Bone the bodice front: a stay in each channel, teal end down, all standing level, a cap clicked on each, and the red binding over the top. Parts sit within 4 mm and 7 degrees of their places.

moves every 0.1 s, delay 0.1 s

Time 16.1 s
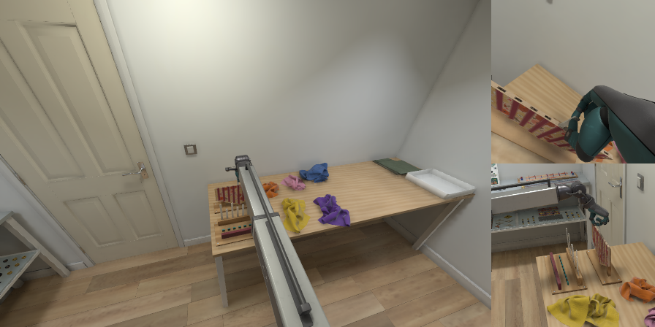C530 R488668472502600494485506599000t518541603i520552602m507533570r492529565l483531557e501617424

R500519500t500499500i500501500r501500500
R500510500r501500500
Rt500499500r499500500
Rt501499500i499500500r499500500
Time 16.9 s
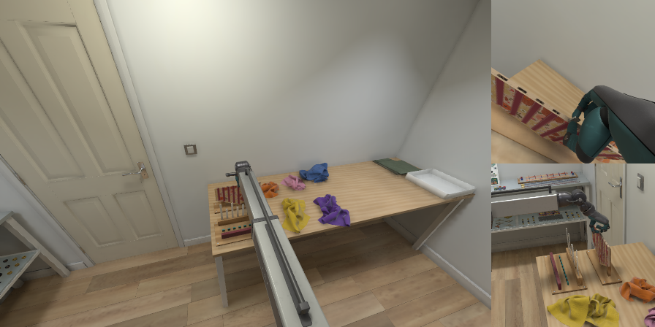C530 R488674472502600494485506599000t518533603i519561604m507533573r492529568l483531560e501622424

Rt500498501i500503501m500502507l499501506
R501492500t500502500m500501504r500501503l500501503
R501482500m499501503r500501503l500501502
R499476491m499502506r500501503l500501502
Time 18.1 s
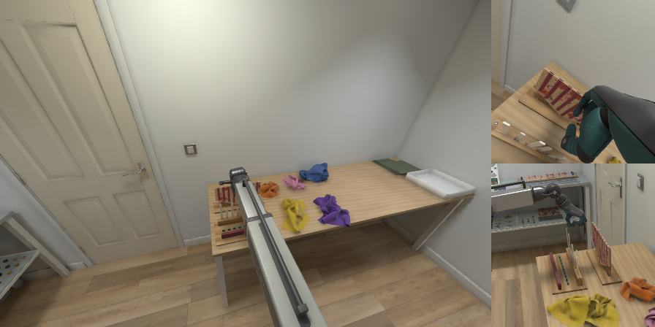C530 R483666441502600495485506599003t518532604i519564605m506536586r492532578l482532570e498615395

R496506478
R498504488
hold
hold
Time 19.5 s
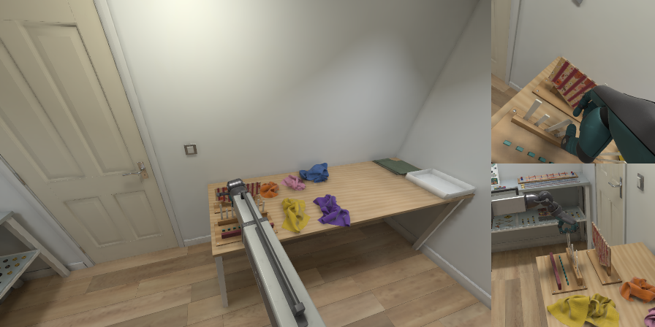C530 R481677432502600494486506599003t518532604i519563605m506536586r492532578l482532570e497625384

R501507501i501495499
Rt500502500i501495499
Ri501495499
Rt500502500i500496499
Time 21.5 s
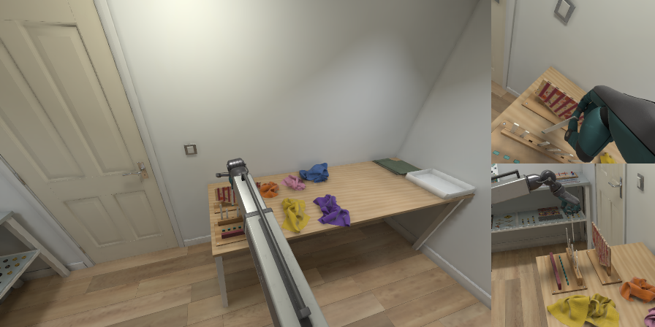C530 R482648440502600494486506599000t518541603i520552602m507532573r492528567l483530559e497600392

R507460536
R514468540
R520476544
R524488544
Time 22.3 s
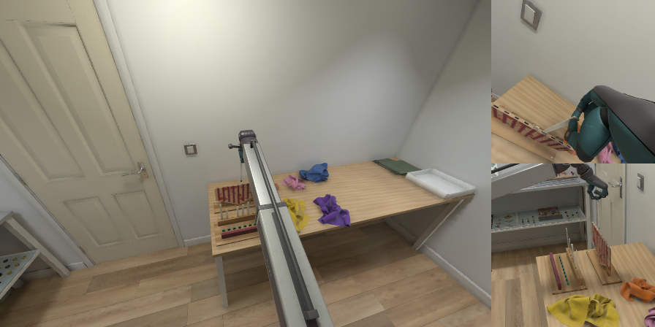C530 R496630473502600493486507599000t518541603i520552602m507532571r492528565l483530557e508584426

hold
hold
hold
hold
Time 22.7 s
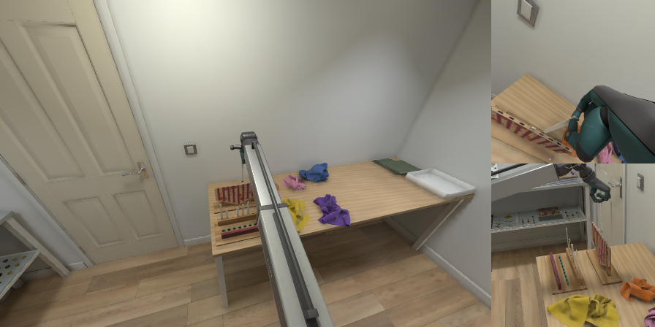C530 R497631474502600494486506599000t518541603i520552602m507532571r492528565l483530557e508584426

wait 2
R501501500
R502503500
R502505500
R502506500
R502506500
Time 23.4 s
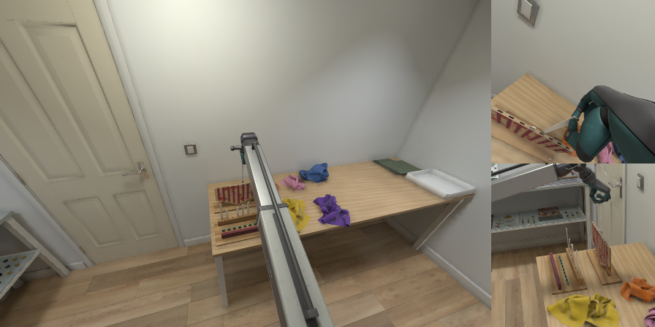C530 R497632474502600494486506599000t518541603i520552602m507532571r492528565l483530557e509585426

R502505500
R501505500
R501506500
R500506501
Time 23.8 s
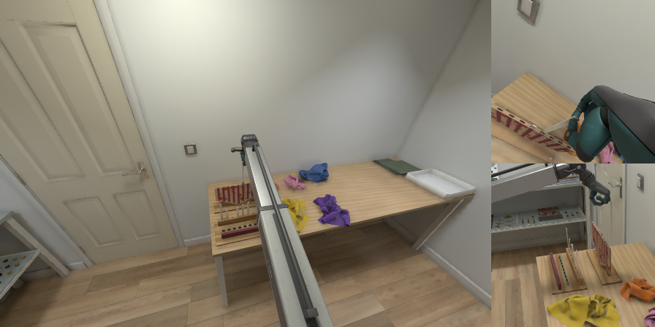C530 R498635474502600494486506599000t518541603i520552602m507532571r492528565l483530557e509588426

R500505501
hold
R501500500
hold
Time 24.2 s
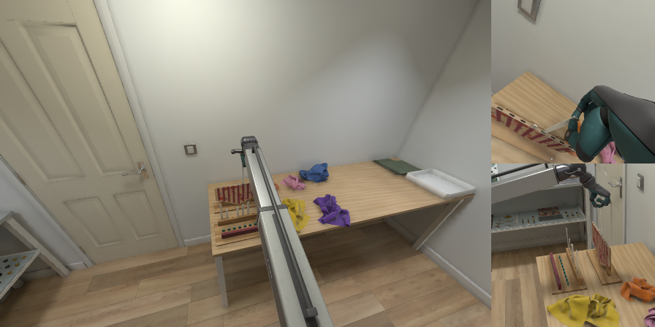C530 R498637474502600494486506599000t518541603i520552602m507532571r492528565l483530557e509589426

hold
R500511500
R499524500501500499500
R498535501
R498543501500500499500
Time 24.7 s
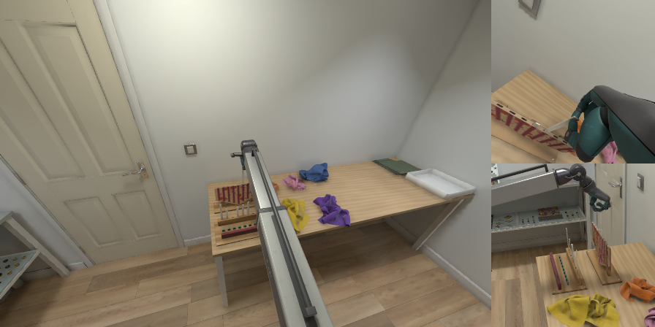C530 R497646474503600495486506599000t518541603i520552602m507532571r492528565l483530557e508598425

R499548501
R500547501
R500541501
R500533501t502514490i503487490m500500499l500501500
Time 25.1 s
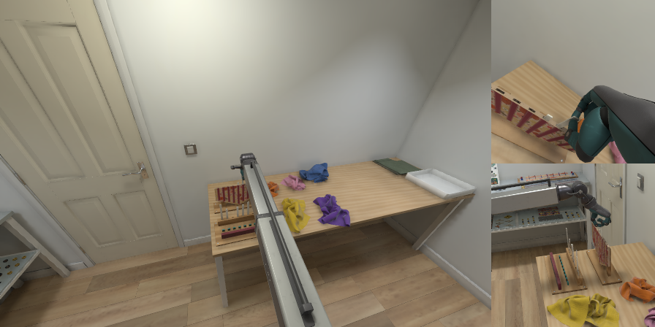C530 R497666475503600494486506599000t518541603i520552602m507532571r492528565l483530557e508615426

R500523500t501505497i501495497r500500499l501500500
R500516500t500499500i500501500m500500501r500500501l500499500
Rm500500501r500500501l500499500
R500502500t500499500i500501500
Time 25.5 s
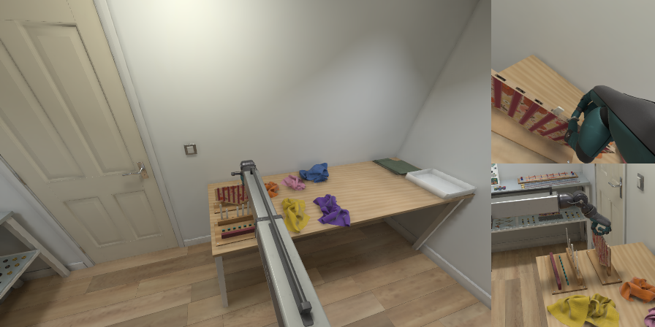C530 R497674475503600494486506599000t518539603i520553602m507532571r493528565l483530557e508621426

Rr500500499
Rt500497500i499502501
Rt500493501i498508502m500501503r500500503l500501504
Rt500490501i498511502m500500507r499501506l500500505
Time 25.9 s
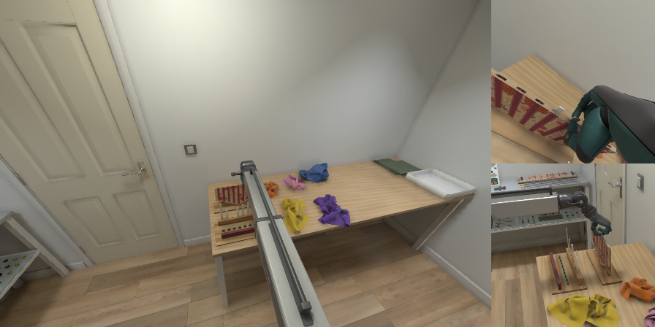C530 R497674474503600495486506599000t518536604i519557603m507532572r493528566l483530558e508622425

Rt500494501i499507501m500502509l500501510
R500497501t500499500m500501505r499503506l500501506
R500488500t500502500m500501503r500502505l500501504
R499478497m500501503r500501503l500501502
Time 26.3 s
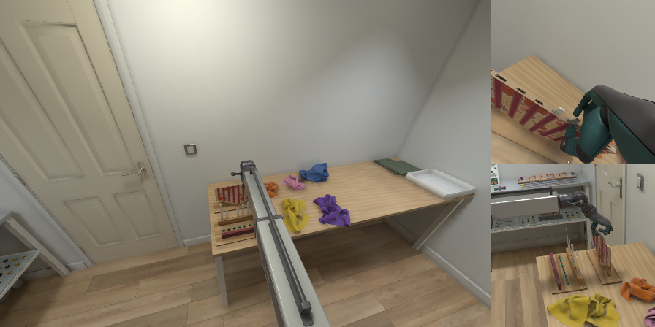C530 R497672474503600494486506599003t518531604i518564604m507533580r492531574l482531566e508620425

R492475487r500501503l500501502
R483478474m500501503r500500503l500501504
R477487465m500501503l500501504
R473497461m499501503
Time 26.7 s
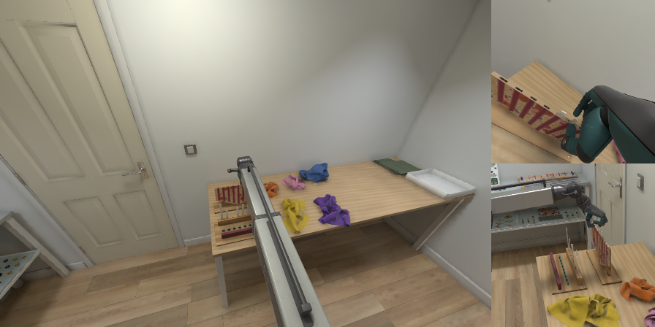C530 R490663464503600495486505599002t517532604i518564604m507535584r492531578l482532570e502612415

R472502459m499501503
R472505458m500501502
R472507459
R472509460499499501500m500501501
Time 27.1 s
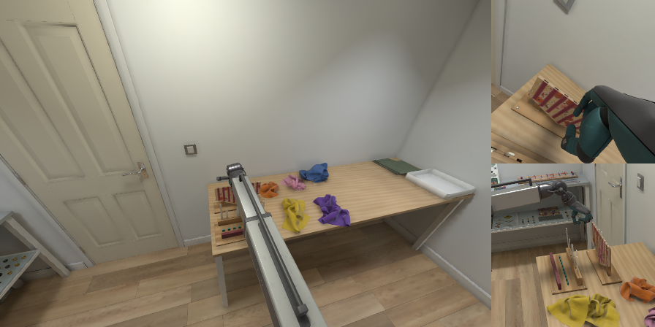C530 R477665446503600495486505599003t517532604i518564604m506536586r492531579l482532570e492614397

R473509462
R475509465
R481507473499500501500
R488504482
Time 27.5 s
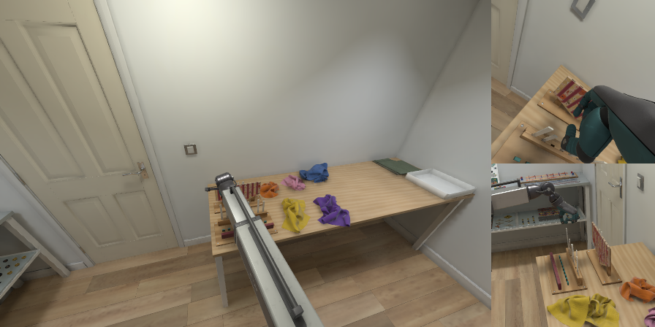C530 R466668430503600495486506599003t517532604i518564604m506536587r492531579l482532570e484617383

R494502492
hold
R501500501
hold
hold
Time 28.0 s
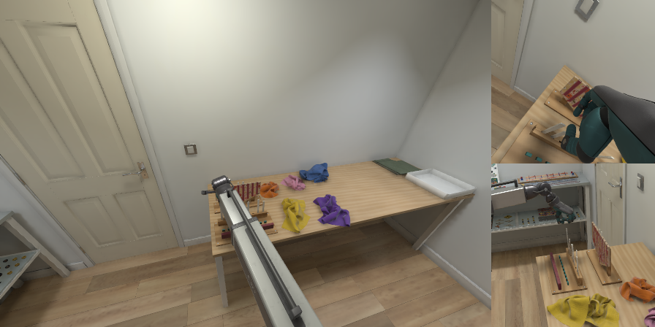C530 R465669428502600494486506599003t517532604i518564604m506536587r492531579l482532570e483618381

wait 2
R501507501
R501515501
R501521501
R501523501t500502500i500499500
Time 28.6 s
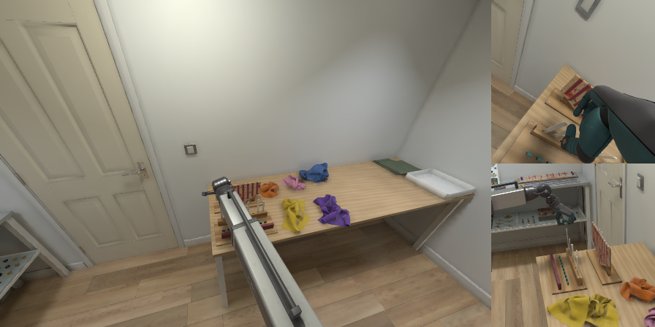C530 R465672428502600494485506599003t517532604i518564604m506536587r492531579l482532570e483620381

R501520501t500505500i500496500
R500514501
R500507501i501495499
Rt500502500i501495499
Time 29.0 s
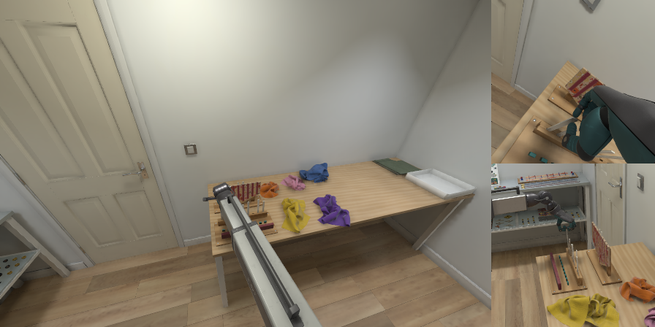C530 R465681428502600494485506599000t517536604i518560605m506536587r492531579l482532570e483628382

Ri501495499
Rt500502500i500495499
Rt500503500i500496499
Rt500503500
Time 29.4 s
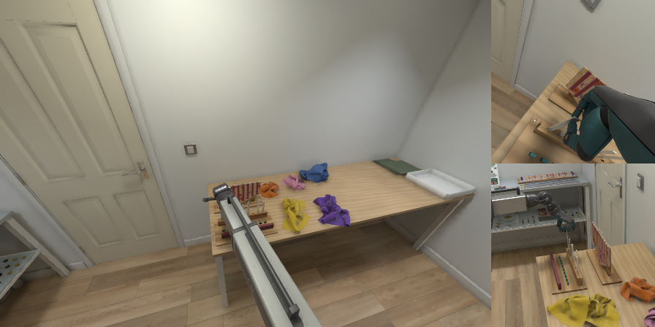C530 R465681428502600494485506599000t517538604i519554603m506536587r492531579l482532570e483628382

Rt501502498i501497498
Rt501509493i502490493m500499496r500499497l501499498
Rt503516487i504484487m500498496r500499496l501499496
Rt503518487i504484487m500498496r500499496l502499496
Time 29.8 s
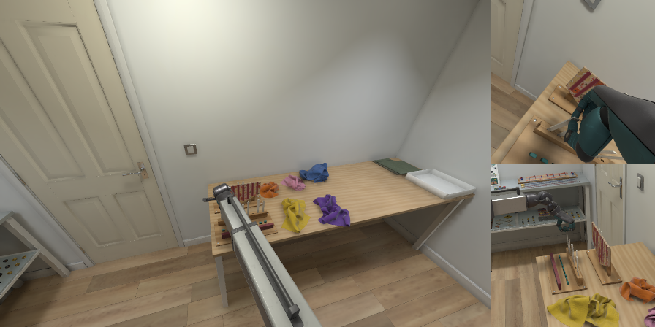C530 R465681428502600494485506599000t518540603i520552602m506536585r492531577l482532569e483628382

R501498500t503519487i504484486m500498496r500499496l502499496
R501487500m500498496r500499496l501500496
R501474501m500499496r500499496l501499496
R501460501t503519486m500499496r500499496l501499496
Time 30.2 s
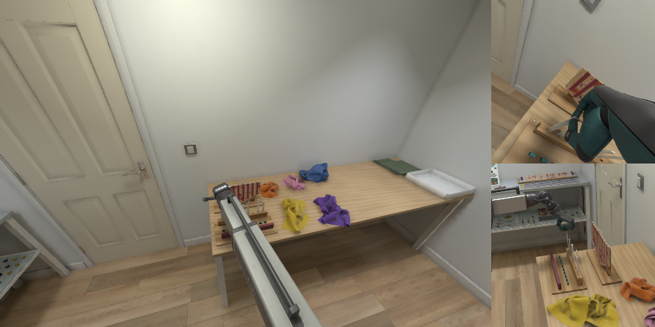C530 R465677428502600494485506599000t518540603i520552602m506533580r492529573l483531563e483623381

R502451503m500499496r500499496l501500496
R503448510m500499496r500499496
R503450519m500499496r500499496
R504454527m500500496r500500496l500500498
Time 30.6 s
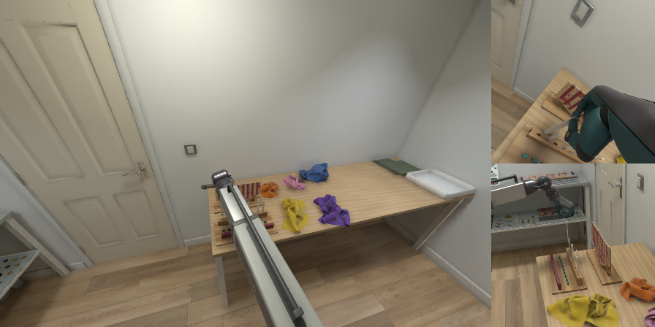C530 R465656431502600494486506599000t518541603i520552602m507532575r492528568l484530559e483604386

R505456533
R506458535
R508461536m500500498r500500497l500501500
R514467540
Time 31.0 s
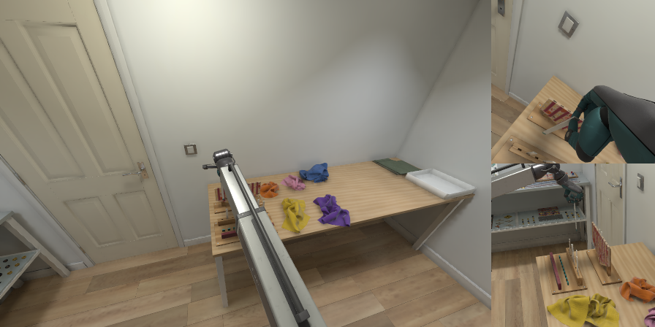C530 R467636445502600494485506599000t518541603i520552602m507532572r492528566l484530557e484587401

R519476543
R524488544
R526497541
R520506529
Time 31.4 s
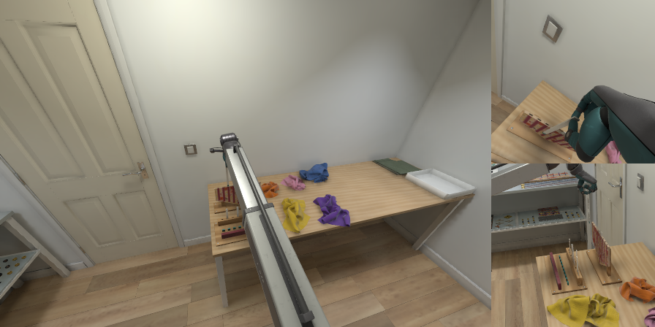C530 R476628464502600494486507599000t518541603i520552602m507532570r492528564l483531556e492581419

R512512516
R506509507
hold
R500500500
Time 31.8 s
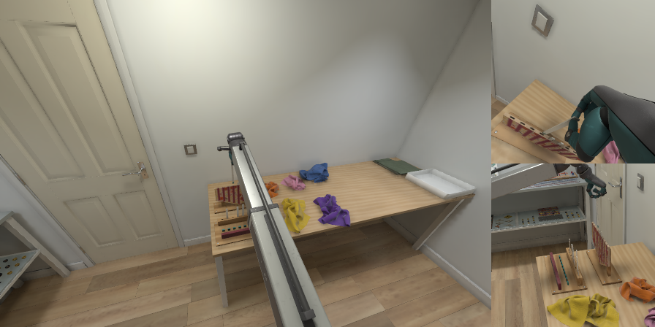C530 R480631470502600494486506599000t518541603i520552602m507532570r492528564l483531556e494584423

hold
hold
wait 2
R501501500
R501503500
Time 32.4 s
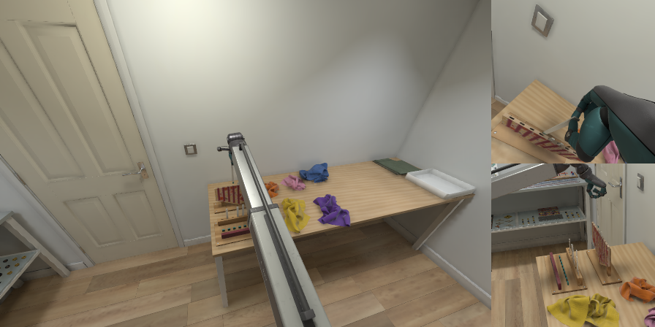C530 R480631470502600494486506599000t518541603i520552602m507532570r492528564l483531556e494584423

R500505500
R500506500
R500506500
R501506500
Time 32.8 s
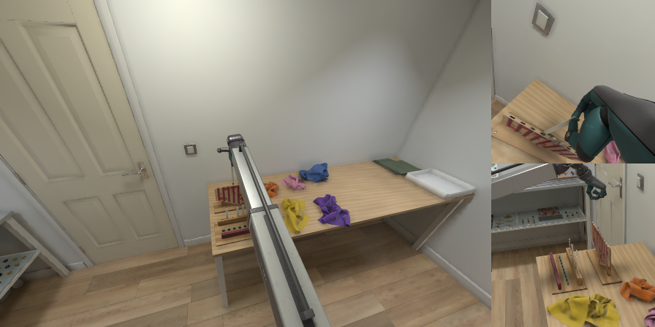C530 R480633470502600494486506599000t518541603i520552602m507532570r492528564l483531556e494586422

R501506500
R501505500
R500505500
R500505501
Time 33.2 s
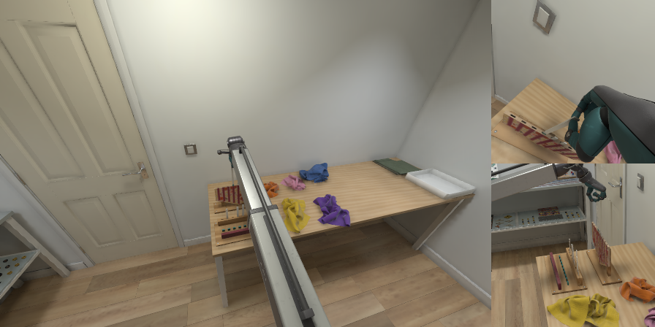C530 R480636470502600494486506599000t518541603i520552602m507532570r492528564l483531556e494589422

hold
hold
hold
R501511500
R501524500500500501500
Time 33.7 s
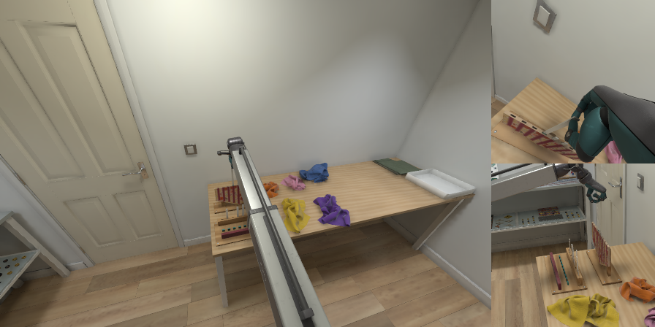C530 R480637470502600494486506599000t518541603i520552602m507532570r492528564l483531556e494589422

R501535501
R501543501
R501548501
R501547501
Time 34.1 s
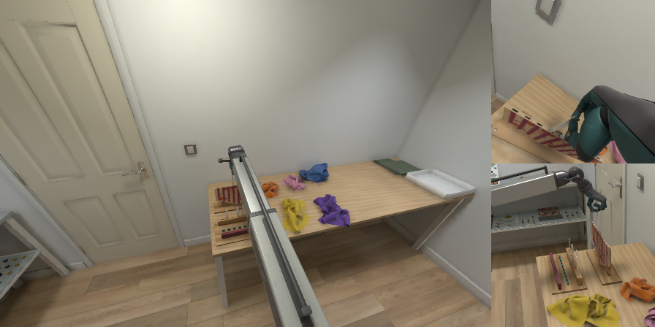C530 R480652470501600494486506599000t518541603i520552602m507532570r492528564l483531556e494602422

R500540501
R500532500t503515490i503487490
R500523500t501505497i501495497r500500499
R500516500t500499500i500501500r500501500
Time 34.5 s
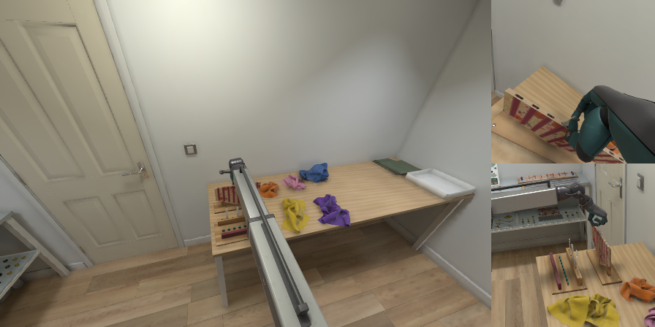C530 R480671470501600494485506599000t518540603i520552602m507532570r492528564l483531556e494620422

R500508500r499500500
Rt500499500i500501500r500500499
Rt501499501r500500499
Rt500497501i499502501
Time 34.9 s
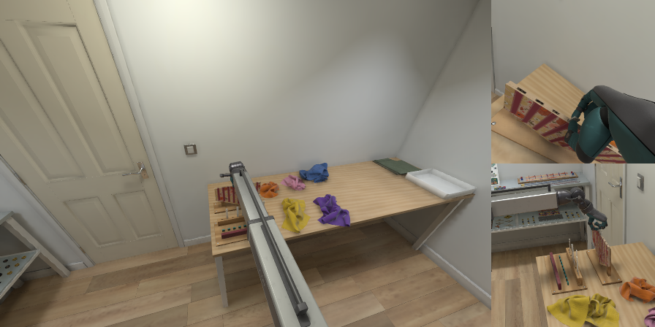C530 R480674470501600494485506599000t517539604i520554603m507532570r492528565l483531556e494622422

Rt500493500i499508502m500500503r500500503l500499504
Rt500491500i498511502m500501507r499501506l499500504
Rt500494500i499507501m500500509l499501507
R501497501t500499500m500503510r499503506l500500505
